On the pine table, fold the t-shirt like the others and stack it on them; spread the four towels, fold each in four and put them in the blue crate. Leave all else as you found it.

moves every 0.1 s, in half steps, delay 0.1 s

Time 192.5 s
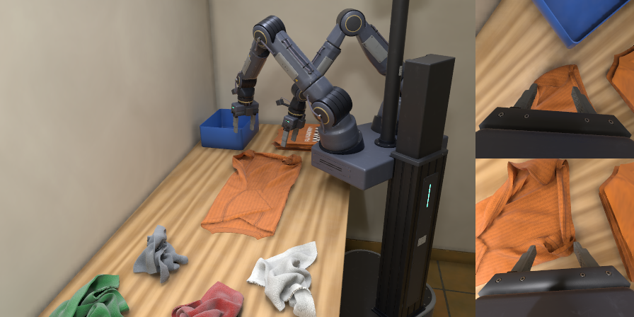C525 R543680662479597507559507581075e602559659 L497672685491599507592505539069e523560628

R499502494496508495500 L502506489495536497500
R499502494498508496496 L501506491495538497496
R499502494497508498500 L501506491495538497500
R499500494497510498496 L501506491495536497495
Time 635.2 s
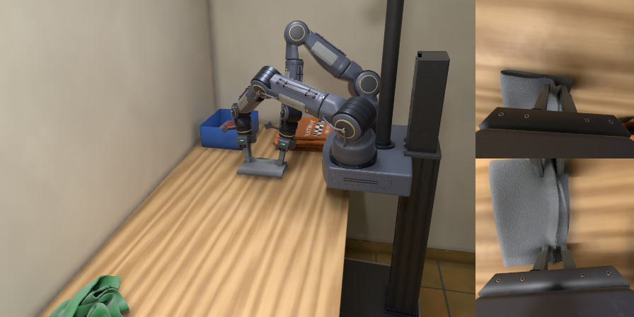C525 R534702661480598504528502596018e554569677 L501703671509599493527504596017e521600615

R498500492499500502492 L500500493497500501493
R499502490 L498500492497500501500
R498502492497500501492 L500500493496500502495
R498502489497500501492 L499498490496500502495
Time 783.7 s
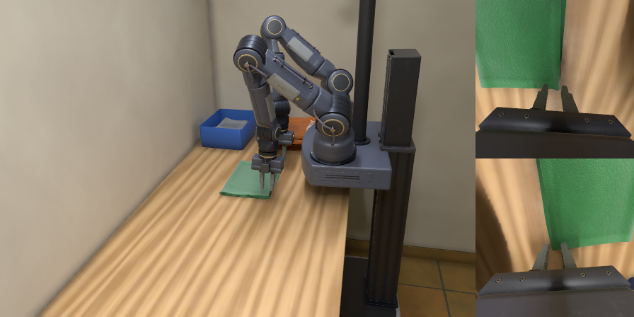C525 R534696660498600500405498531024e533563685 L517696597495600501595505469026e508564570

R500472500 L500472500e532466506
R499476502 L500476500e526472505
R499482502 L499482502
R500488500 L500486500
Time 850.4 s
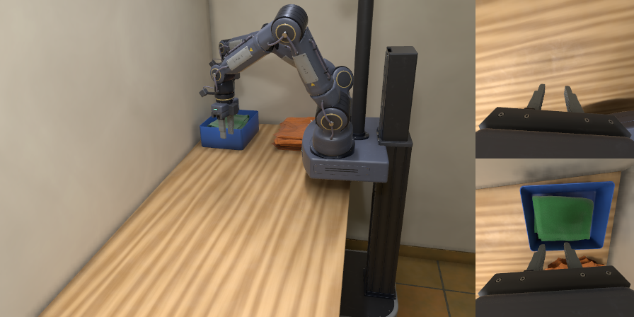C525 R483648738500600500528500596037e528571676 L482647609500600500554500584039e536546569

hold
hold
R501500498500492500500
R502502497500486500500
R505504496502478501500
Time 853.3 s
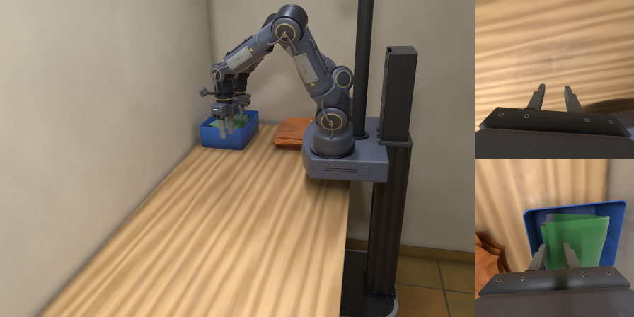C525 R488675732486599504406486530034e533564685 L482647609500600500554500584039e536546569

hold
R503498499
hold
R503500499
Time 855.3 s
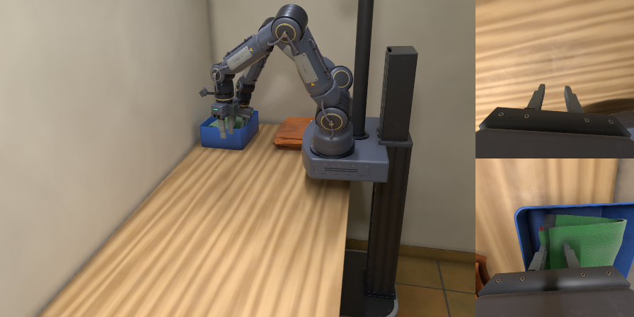C525 R488689732477597507407476527033e530568694 L482647609500600500554500584039e536546569

hold
hold
hold
hold
R502500501500500500496
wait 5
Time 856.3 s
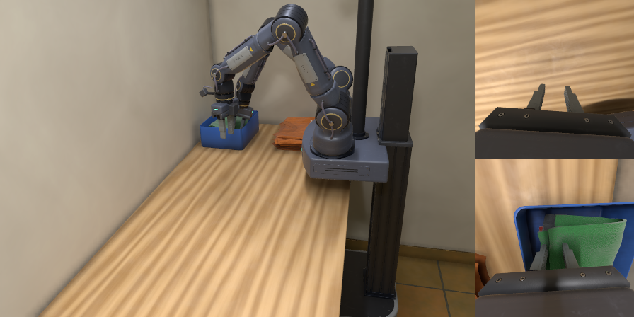C525 R487689733477597507407476527029e530568694 L482647609500600500554500584039e536546569

R503500499500500500497
R500500500
R500500500500500500497
R499498502
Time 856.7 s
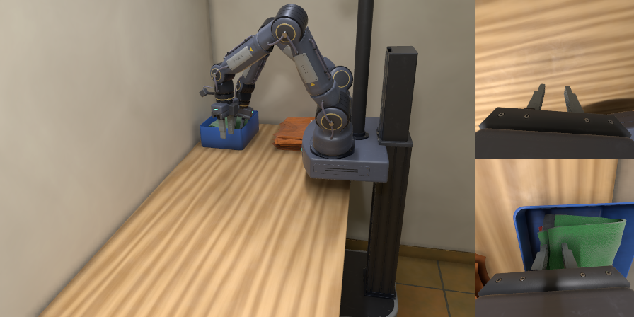C525 R487689733477597507407476527024e530568694 L482647609500600500554500584039e536546569

R499498502500500500497
R497498501
R497500501500500500496
R497498501
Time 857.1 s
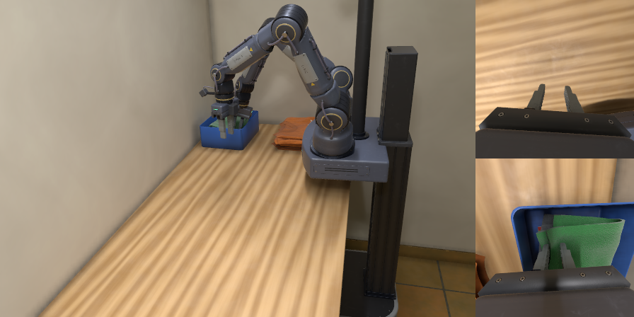C525 R486689733477597507407476527018e530569693 L482647609500600500554500584039e536546569

R499498502500500500496
hold
R500500500500500500496
R497500501
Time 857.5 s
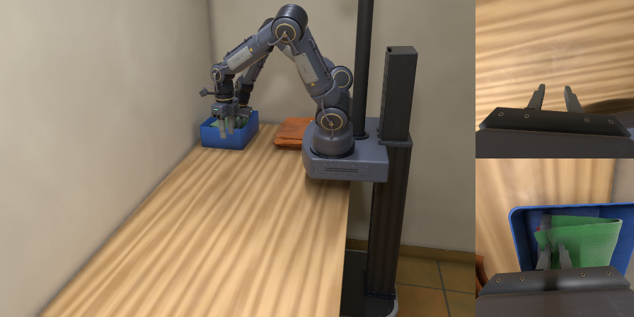C525 R486689733477597507407476527013e530569693 L482647609500600500554500584039e536546569

R497498501500500500493
R497498501500500500493
R497498501500500500495
R497500501500500500495
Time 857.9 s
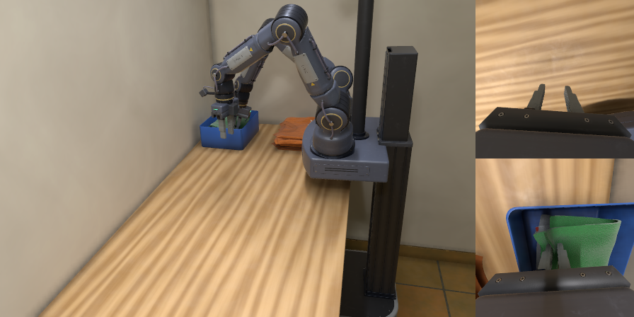C525 R485688733477597507407476527009e529569693 L482647609500600500554500584039e536546569

hold
hold
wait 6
R499492502
R499484502501500503500
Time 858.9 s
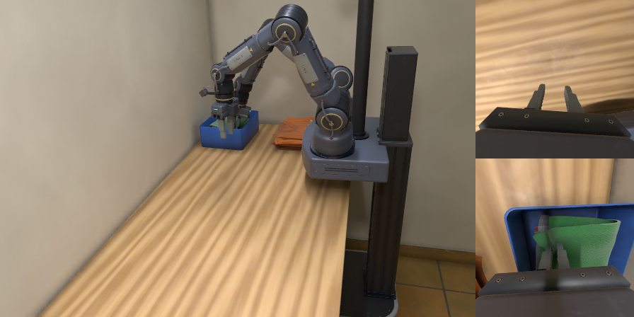C525 R485688733477597507407476527008e529569692 L482647609500600500554500584039e536546569

R496476502
R494472501501500503500
R491466503501500503500
R489462502501500503500
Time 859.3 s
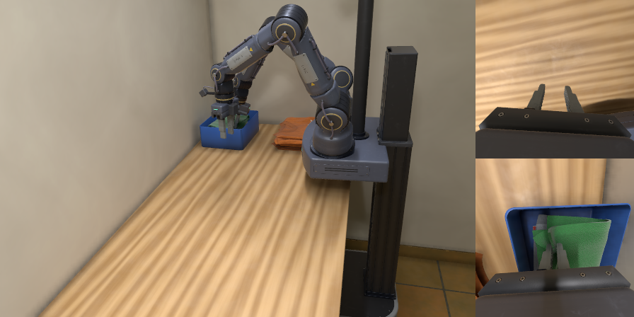C525 R483683734475597507407474527008e531566691 L482647609500600500554500584039e536546569

R488462507501500503500
R487462509502500504500
R485464512501500506500
R484466514e508492505
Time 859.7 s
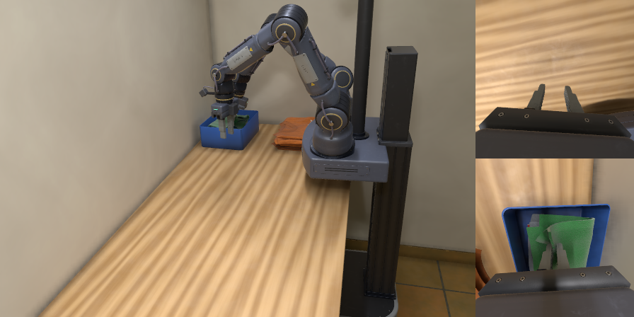C525 R480675735473596508408471526008e534564689 L482647609500600500554500584039e536546569

R485472516501500503500
R488476516502500504500
R491482511
R493486507
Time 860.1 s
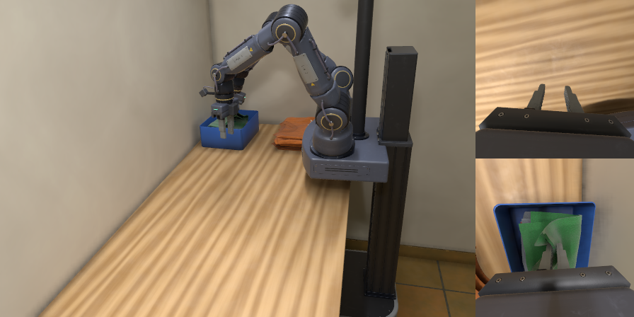C525 R477670738471595509409469526008e535563690 L482647609500600500554500584039e536546569

hold
hold
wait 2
R502498501 L502500516502502501497
L502500534503504502495
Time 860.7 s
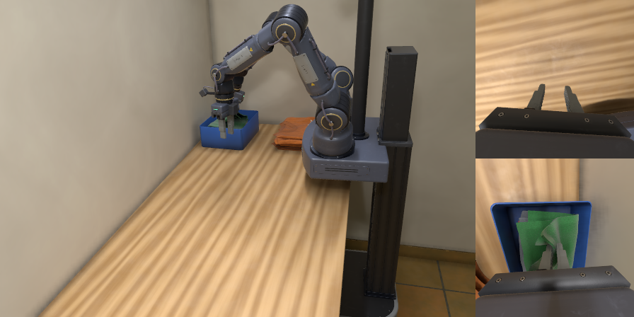C525 R477670739471595509408469526008e535563690 L482647609500600500554500584039e536546569

R501496503499500497500 L501500553505508503500
R500494504 L501498565504508505500
R498494506498500496500 L501500577506510506495
R498494506498502496500 L501502587508512505494
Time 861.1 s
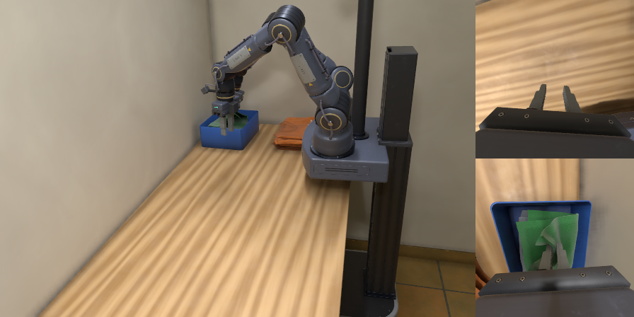C525 R476669740472596508408471526008e534564690 L482647620498600503559499581032e532547574

R498494506498502496500 L500504588508512505500
R497494505499500494500 L500504588508510505497
R497494508 L500502588507510507500
R498494506500500496500 L499504590507512507497
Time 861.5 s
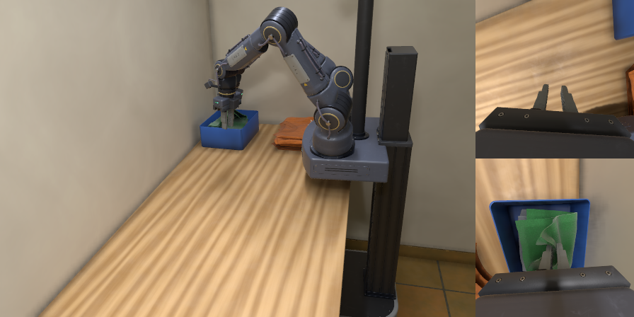C525 R475668741476597507407475527008e532565690 L482648639495599509565497576025e527549582

R498494506498500496500 L498506589508512505500
R497494505498500496500 L499506587508512505497
R497494508498500496500 L498506589508512505500
R497494508500500496500 L499506587507512507497
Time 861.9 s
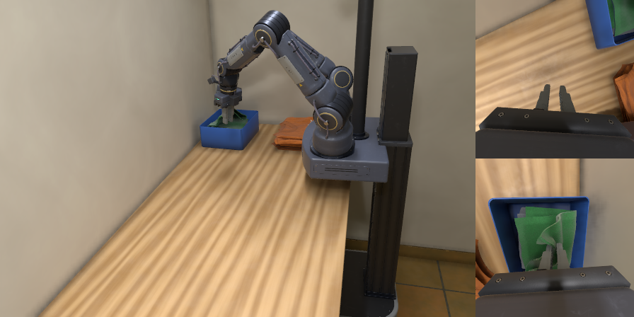C525 R474667742478597506407477527008e531567690 L481649657492599514571496570019e522553592

R496494509499500494500 L498508589507510507500
R496494509499500494500 L497508586507510507496
R496492509497500493500 L495508585507508507500
R495492508497500493500 L494508587507508507500
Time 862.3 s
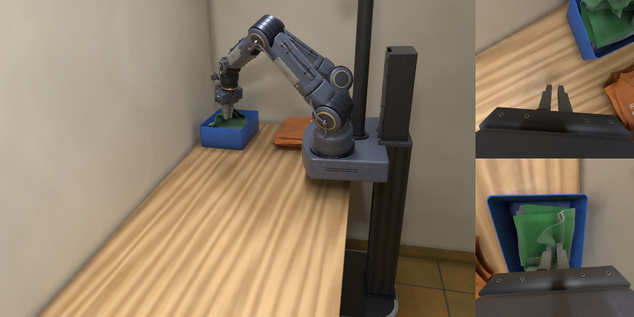C525 R473666745482598505406481527008e530569691 L480651675489597520577496564012e519558603

R494494510500500493500 L494510587507508507500
R495494511500500493500 L494514587507508507496
R495492508497500493500 L494516584507508507500
R495492508497500493500 L492516583507508507495
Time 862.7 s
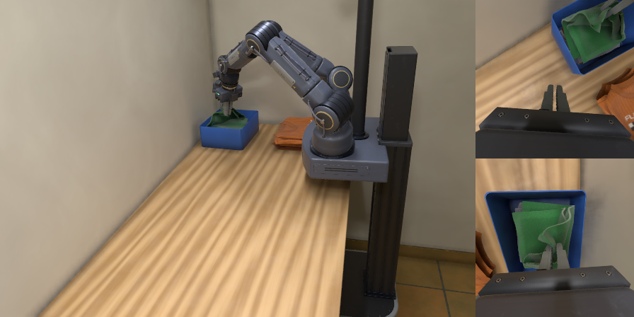C525 R472665747488599504405487528008e527572693 L479654696485595526581497559005e517565616

R495494508499500494500 L494520584507510507500
R495494508499500494500 L494524584509510508500
R497494508497500493500 L494532579507510507500
R498496506497500493500 L493538574507508507500
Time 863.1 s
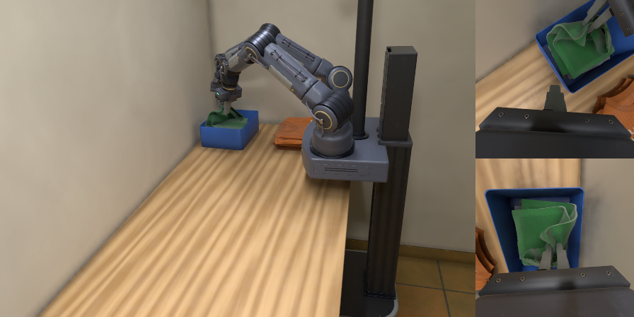C525 R470664749491600502404491528008e526576696 L477658711483593531584498554000e516574628

R499498502499500494500 L494548565506506506500
R500496500500500496500 L495556556504506505500
R500496500 L498558544502504504500
R500496500499500497500 L499552535502504504500
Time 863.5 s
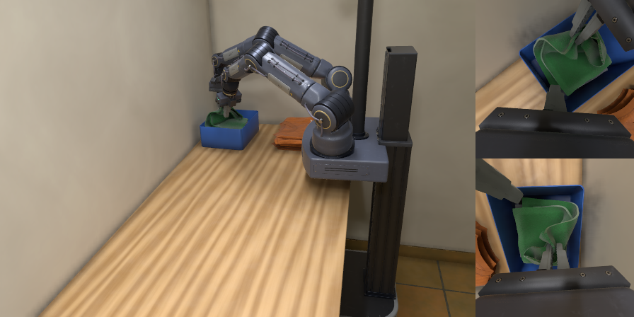C525 R470664750495600501404495528008e525578697 L476669725481592534587499550000e516587638

L498538525
R501498498 L497528515
L501514506502502501500
hold
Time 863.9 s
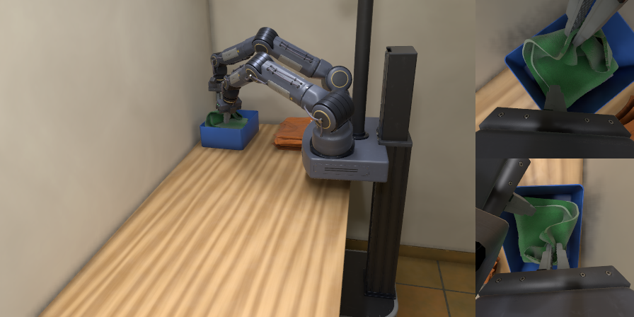C525 R470664750496600501404496528008e524578697 L475677730481592535587500549000e516594642

hold
hold
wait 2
R502496497 L500496496
R500496496
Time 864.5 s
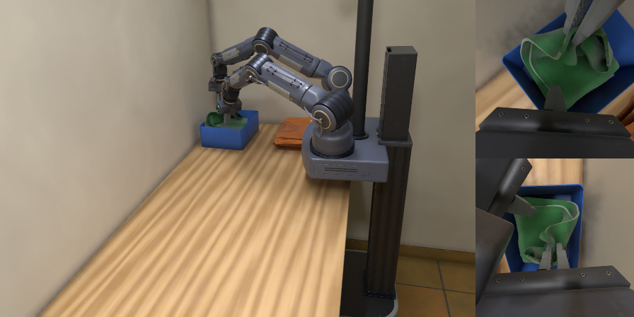C525 R470664750496600501404496528008e524578697 L475677730481591536588500548000e516594642

L500496496
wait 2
L502498497
hold
L503500499
L503504502
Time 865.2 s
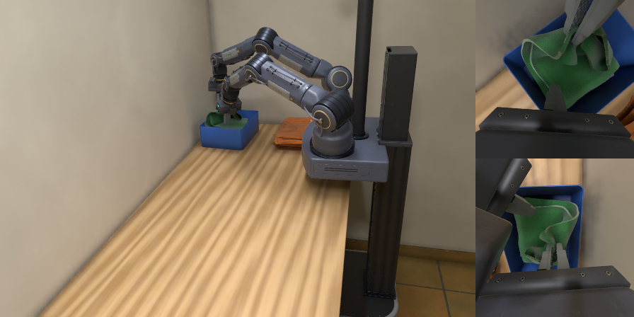C525 R470664750496600501404496528008e524578697 L475677730480591536588500548000e516593642

L507508504
L508512505
L510516506
L509520508
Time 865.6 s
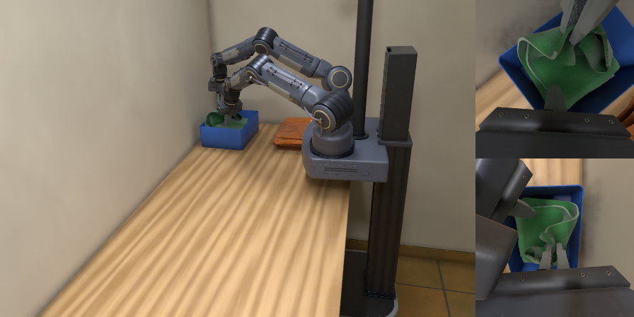C525 R470664750496600501404496528008e524578697 L477680731481591536588500548000e517596644

L506522506
L505524503
L504524500
L502520501
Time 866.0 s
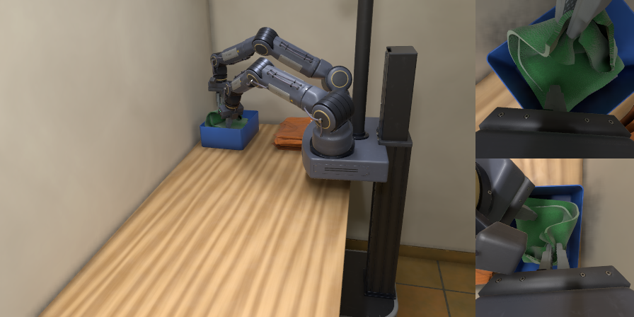C525 R470664750496600501404496528008e524578697 L477685732481591535588500548000e517599646

L500514500
L501510498
L502504497
hold
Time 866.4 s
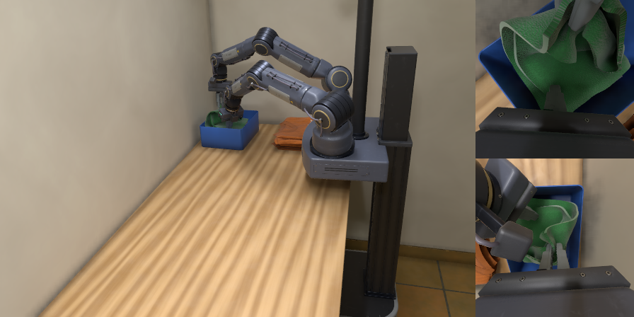C525 R470664750496600501404496528008e524578697 L477688733480591536588500548000e517601646

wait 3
L499498497
L498498496
L494498494
L493498493
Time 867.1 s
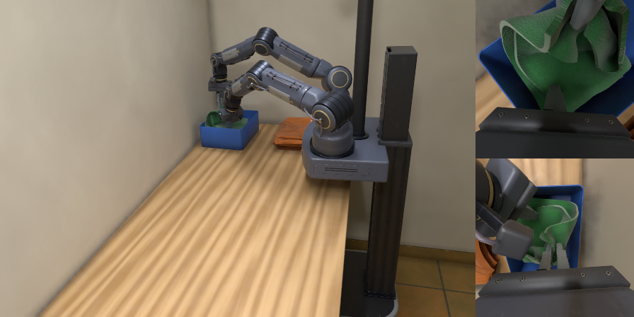C525 R470664750496600501404496528008e524578697 L477688732481591536588500548000e517601646

L489498491
L489498491
L488498490
L489498491
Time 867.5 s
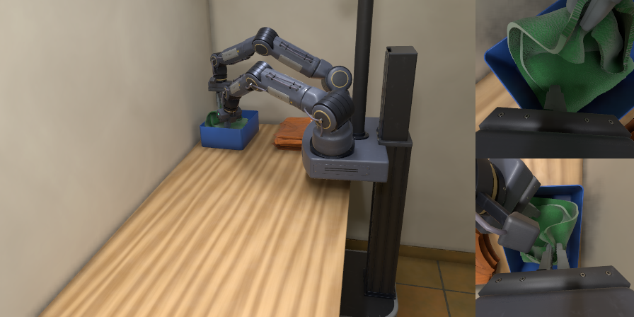C525 R470664750496600501404496528008e524578697 L474688731481591536588500548000e515602645

L489498491
L489498491
L489498491
L491498492
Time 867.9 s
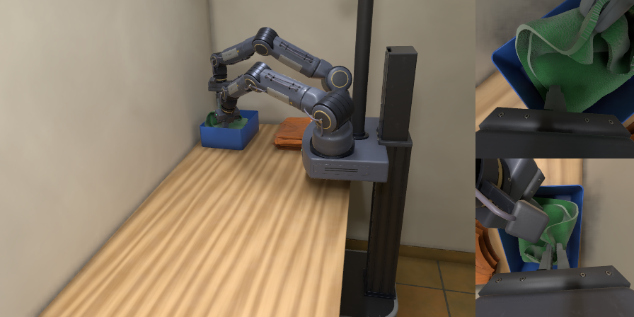C525 R470664750496600501404496528008e524578697 L472688730481591536588500548000e514602644

L494498494
hold
L500498496
hold
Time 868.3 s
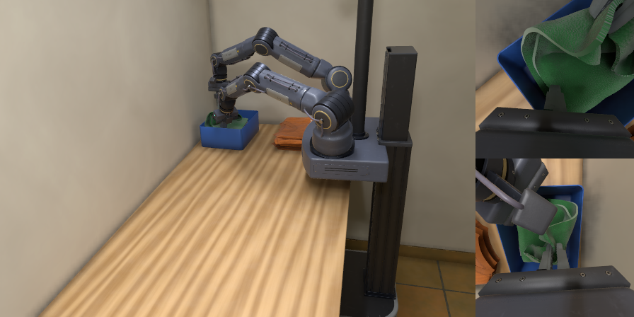C525 R470664750496600501404496528008e524578697 L471688729481591536588500548000e514603643

hold
hold
L501492498
L501484498e496500495
L504476498
